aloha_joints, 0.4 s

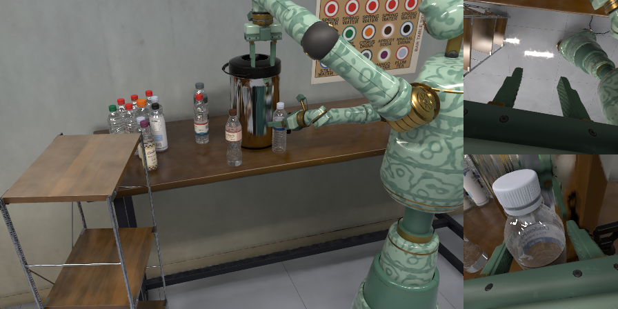R joints 50 -4 -68 71 -2 -75 -87, 607 76 1185, 95 8 -31, 9 -100 1, 73. L joints 140 37 -122 65 -106 135 -66, 473 327 1509, -1 0 -100, -62 -78 0, 52. Torso joints 553. Base. Camera -331 1273 1839, 63 -62 -47, -71 -70 -3
[2.436, 0.640, -2.136, 1.142, -1.857, 2.357, -1.158, 0.47, 0.875, -0.070, -1.181, 1.248, -0.030, -1.306, -1.513, 0.66, 0.553, 0.000, 0.000, 0.000]

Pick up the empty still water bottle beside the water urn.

[2.435, 0.640, -2.136, 1.142, -1.857, 2.357, -1.158, 0.47, 0.875, -0.066, -1.179, 1.255, -0.026, -1.307, -1.516, 0.61, 0.553, 0.000, 0.000, 0.000]
